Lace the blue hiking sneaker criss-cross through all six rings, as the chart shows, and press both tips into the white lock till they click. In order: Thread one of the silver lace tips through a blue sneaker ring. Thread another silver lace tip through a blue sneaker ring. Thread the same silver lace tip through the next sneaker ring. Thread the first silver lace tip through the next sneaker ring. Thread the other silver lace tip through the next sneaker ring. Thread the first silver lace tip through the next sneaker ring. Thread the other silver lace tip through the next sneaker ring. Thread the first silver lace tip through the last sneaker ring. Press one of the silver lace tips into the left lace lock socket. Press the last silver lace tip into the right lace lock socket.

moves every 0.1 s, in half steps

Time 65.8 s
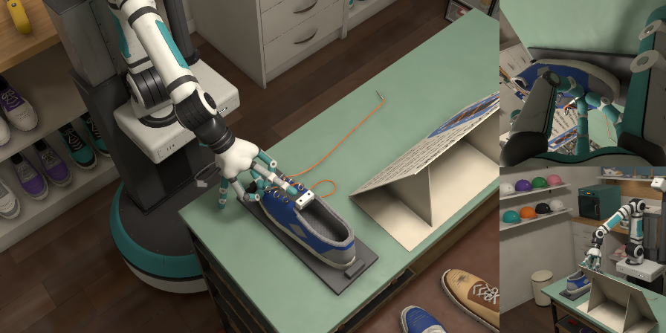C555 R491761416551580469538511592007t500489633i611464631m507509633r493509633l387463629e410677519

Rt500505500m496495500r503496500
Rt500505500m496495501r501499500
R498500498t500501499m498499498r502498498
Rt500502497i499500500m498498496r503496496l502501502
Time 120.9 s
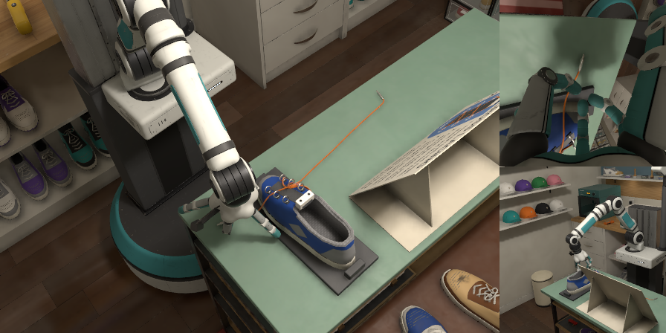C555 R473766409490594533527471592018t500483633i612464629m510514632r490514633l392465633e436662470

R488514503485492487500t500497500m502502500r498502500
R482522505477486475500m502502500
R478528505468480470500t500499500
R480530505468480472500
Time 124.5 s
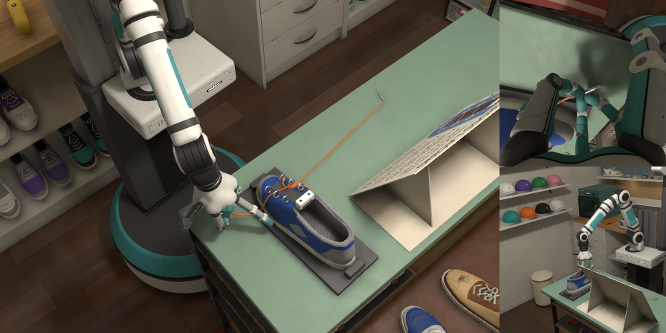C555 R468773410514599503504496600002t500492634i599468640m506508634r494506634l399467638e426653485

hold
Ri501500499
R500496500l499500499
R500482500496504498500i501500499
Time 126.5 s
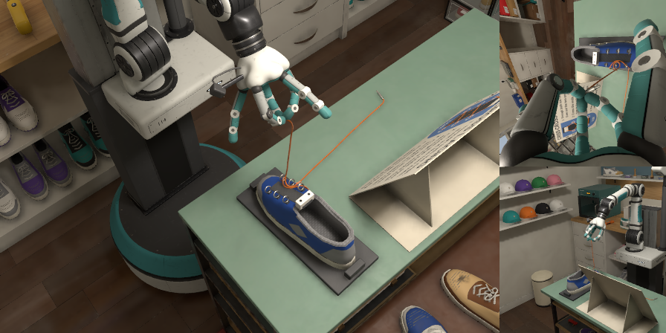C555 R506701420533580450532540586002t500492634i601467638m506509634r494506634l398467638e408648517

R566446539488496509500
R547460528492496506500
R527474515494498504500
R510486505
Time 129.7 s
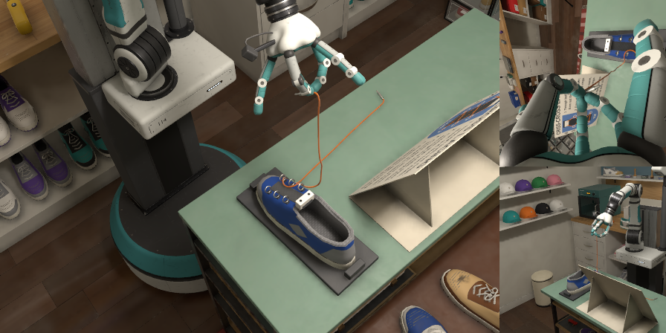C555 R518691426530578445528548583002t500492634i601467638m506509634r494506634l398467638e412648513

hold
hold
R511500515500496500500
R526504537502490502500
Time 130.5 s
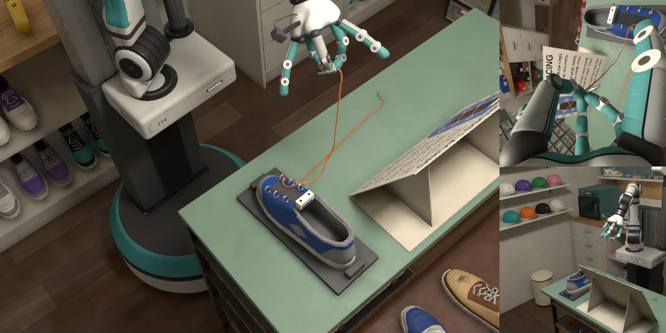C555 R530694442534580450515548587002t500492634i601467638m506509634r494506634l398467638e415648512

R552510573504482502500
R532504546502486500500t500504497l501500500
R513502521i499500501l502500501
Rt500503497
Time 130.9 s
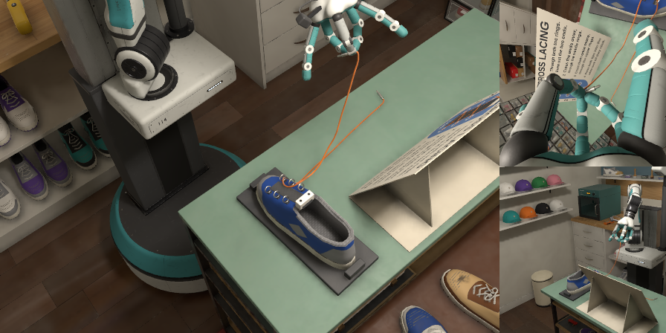C555 R541696457539581456504547588002t500492634i601467638m506509634r494506634l400467639e418648511

R498498500l499500500
Ri501500500
hold
hold
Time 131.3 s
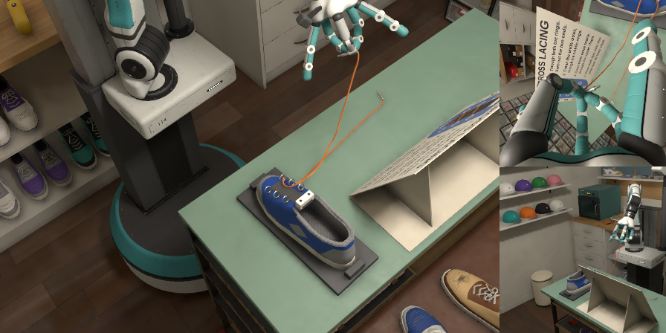C555 R541696457539581456504546589002t500492634i602467638m507508634r494506634l398467638e418648511

Rl500500499
Ri501500499l499500499
Rl500500499
R496502498
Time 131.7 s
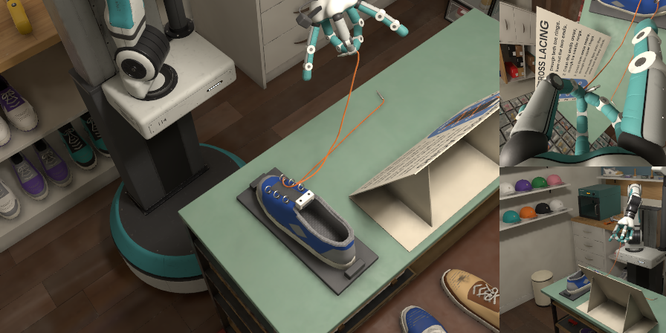C555 R541696457539581456504546589002t500492634i602467638m507508634r494506634l398467638e418648511

R496514498i499500500e502514500
R498528500e502532500
R498542500e502542500
R498550500e502542500
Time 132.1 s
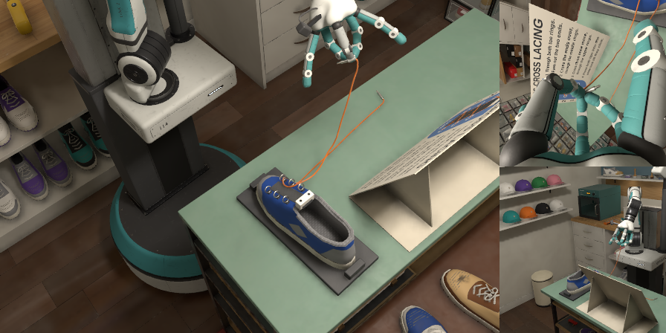C555 R541702457539581456504546589002t500492634i601467638m507508634r494506634l399467638e418654511

R496546500e502540500
R498538500e502540500
R498536500e502540500
R498536500e502540500
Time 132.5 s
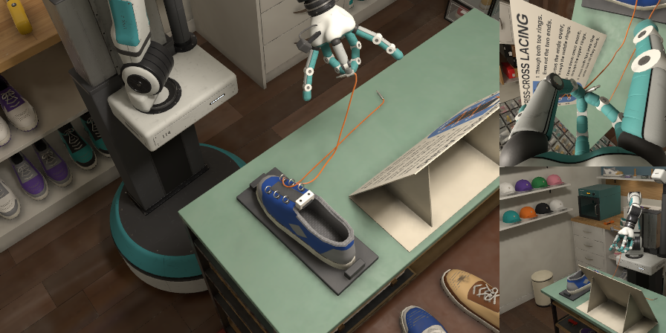C555 R541712457539581456504546589002t500492634i601467638m507508634r494506634l399467638e418663511

R496538498e502540500
R496538498e502540500
R498536500e502540500
R498528500e502540500
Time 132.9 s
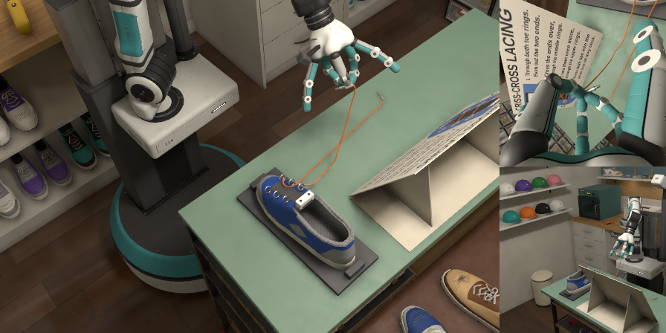C555 R541720457539581456504546589002t500492634i601467638m507508634r494506634l399467638e418672511

R498514500e502530500
hold
hold
hold
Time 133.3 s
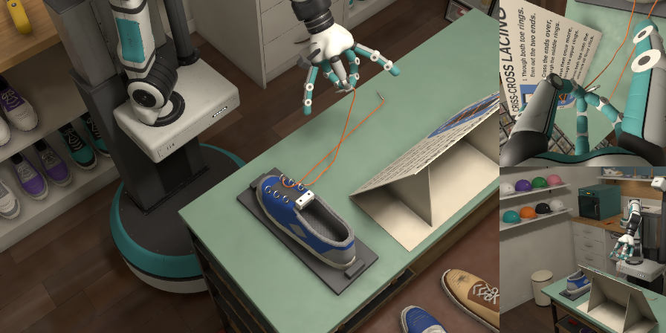C555 R541723457539581456504546589002t500492634i601467638m507508634r494506634l399467638e418676511

hold
hold
R496500498
hold
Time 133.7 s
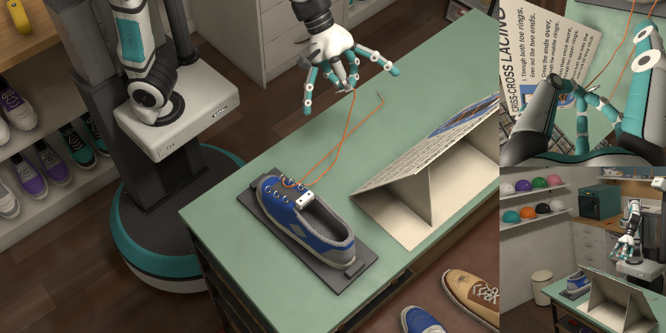C555 R541723457539581456504546589002t500492634i601467638m507508634r494506634l399467638e418675511

hold
R504506506502498502500
R515514513504494504500
R527528523508490506500
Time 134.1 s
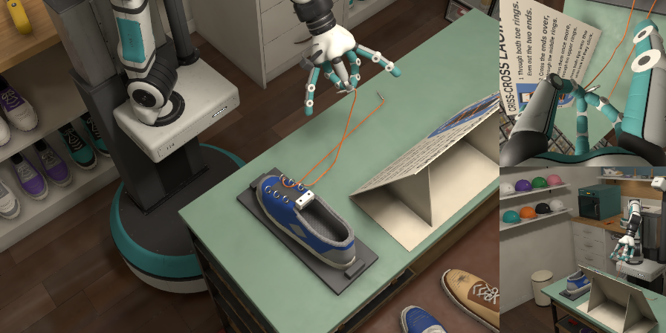C555 R543725458539582458502545589002t500492634i601467638m507508634r494506634l399467638e420676510

R540542532512486507500
R550552539514482509500
R556556541514480509500
R554556531512482507500
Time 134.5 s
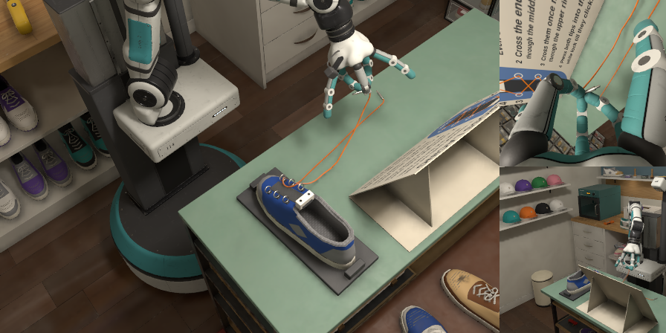C555 R552734466537588469489537592002t500492634i601467638m507508634r494506634l399467638e431677508

R547552514510484505500t500504497
R541550488508486506500l500500501
R536548462504490506500
R519540445500494504500
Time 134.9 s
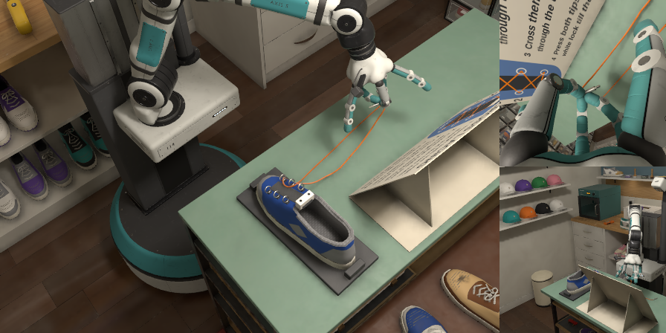C555 R563747467535591480477529593002t500492634i601467638m507508634r494506634l398467638e444681504

R495530438498500504500
R469516436498506504500
R453506436496508504500
R439498437496512500500
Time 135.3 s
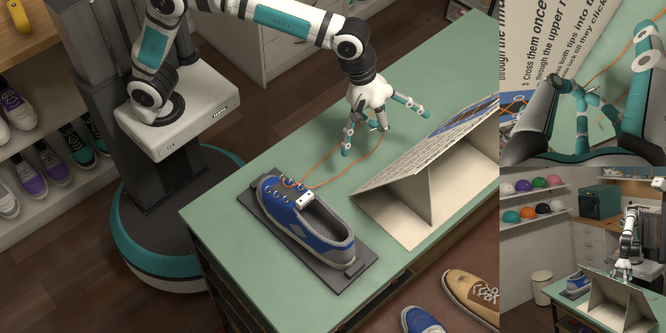C555 R560753453531593479477529593002t500492634i601467638m507508634r494506634l399467639e445682500

R431494438498516498500
R431486444500518494500
R433482451502520492500
R444484463502516492500
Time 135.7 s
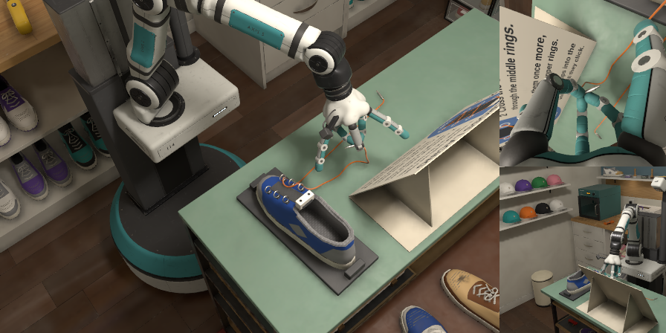C555 R546751440531591475489530595002t500492634i601467638m507508634r494506634l399467639e435679501

R461488474502512494500
R477492487502508498500
hold
R496498498
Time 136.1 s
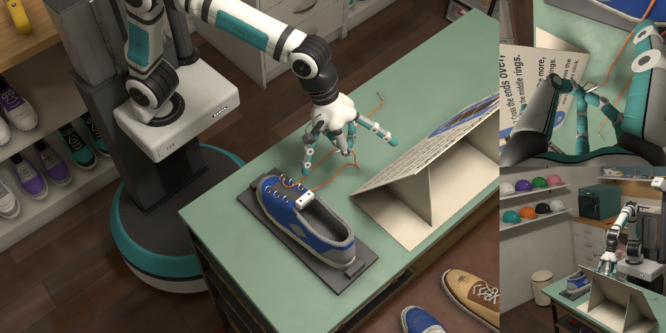C555 R539749435533591473498529596002t500492634i601467638m507508634r494506634l399467639e431678502

hold
hold
hold
hold
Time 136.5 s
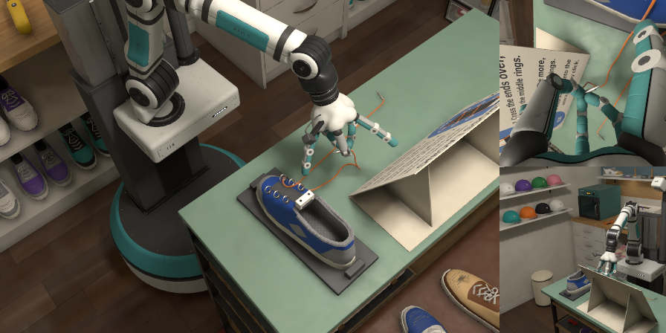C555 R539749434532591473498529596002t500492634i601467638m507508634r494506634l399467639e431678502

R484496495500502500500
R469494490500506500500
R451492483502512500500
R437490475502516500500
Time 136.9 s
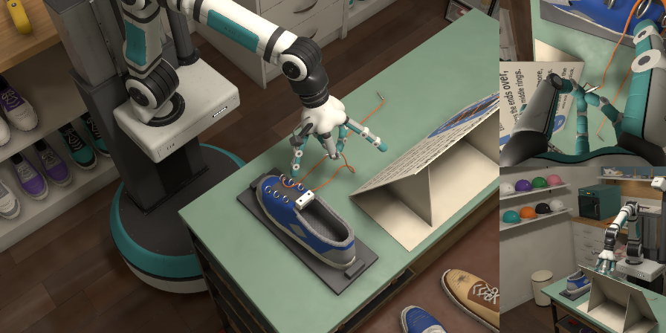C555 R533749432531591472502529596002t500492634i601467638m507508634r494506634l399467639e428677503

R426488468502520500500
R426488466502520498500
R432494465500516496500
R440498465496514492500
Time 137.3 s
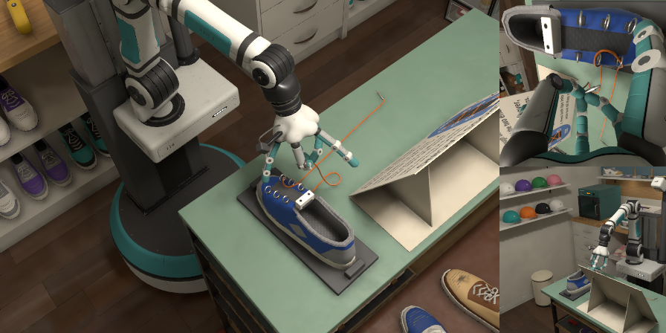C555 R516747424529590468517528595002t500492634i601467638m507508634r494506634l399467639e421676507

R446500463493514488500
R448502461491512486500
R452506468489512483500
R461508478485512479500
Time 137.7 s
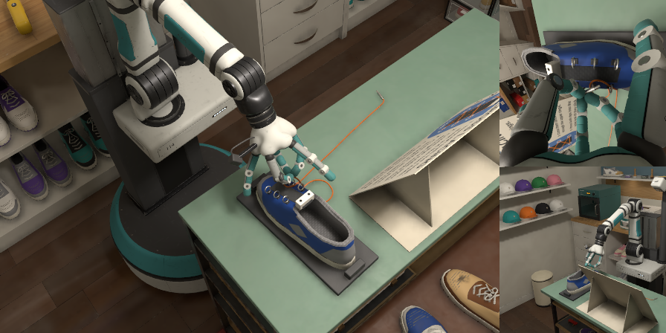C555 R506748416537583459530531590002t500492634i601467638m507508634r494506634l399467639e414675512

R467512488479512473500
R472516493476512471500
R478516497481508475500
R484514497487506483500
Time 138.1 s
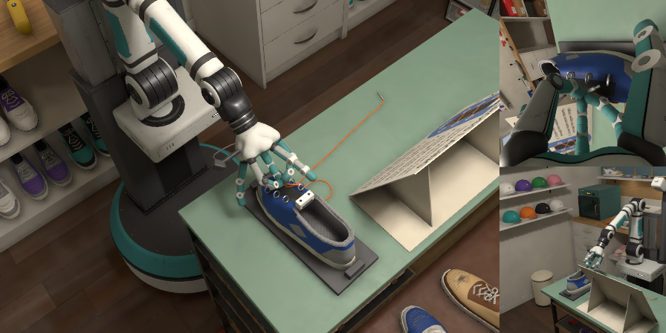C555 R501751414548568444543537582002t500492634i601467638m507508634r494506634l399467639e407676520

R490510497494504492500
R494508496
hold
hold
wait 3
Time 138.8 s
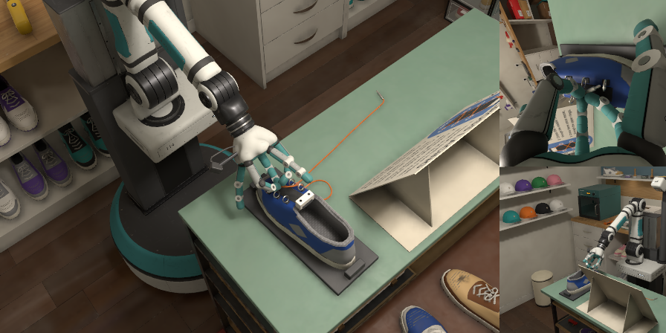C555 R500752414548566443545538581002t500492634i601467638m507508634r494506634l399467639e406676521

hold
R496500500
R494504500500498502500
R490508503500498506500
R488510503500500508500
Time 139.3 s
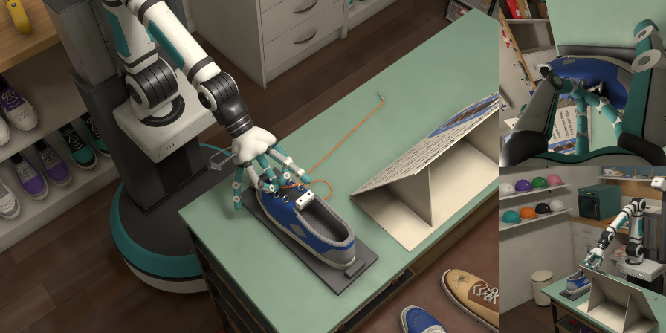C555 R499754414547567443543539582002t500492634i601467638m506509634r494506634l399467639e406676521

R488510503500506506500
R490508501500512502500
R492506498504510504500
R492506498508506506500
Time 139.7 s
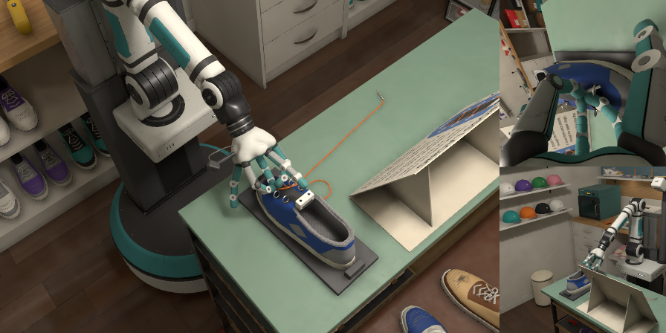C555 R497756414541570442547539579002t500492634i601467638m506509634r494506634l399467639e406676520

R494506498508500506500
R496504500506496506500
R496502500504498504500
Ri499500501m498495497r504497497l501500500
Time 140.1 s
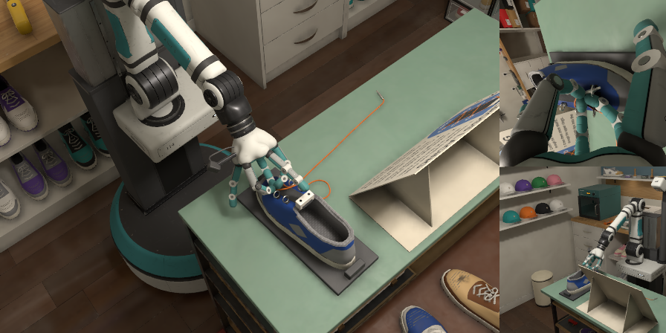C555 R497756414539574445545537581002t500492633i601467638m505509634r493506634l399467639e407676519

Rt500504497i497501502l502500501
Ri496501503m498494496r505497496l503501502
Ri495502503l505501503
Ri495501503
